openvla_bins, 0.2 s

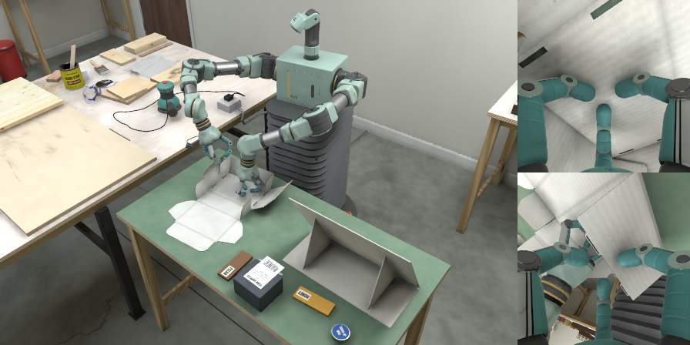R -153 -51 1860, 40 84 35, 12 -43 89, 36, tips 0 -27 133, 22 13 132, -23 13 133. L -48 86 1900, -3 81 59, -56 47 -68, 24, tips 0 22 129, 16 -10 126, -16 -9 127. Base. Camera 1236, -4 -79 -62

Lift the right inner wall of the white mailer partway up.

109 126 142 139 118 140 65 128 128 128 128 128 128 128 128 128 128 128 128 128 128 128 63 128 128 128 128 128 128 128 128 128 128 128 128
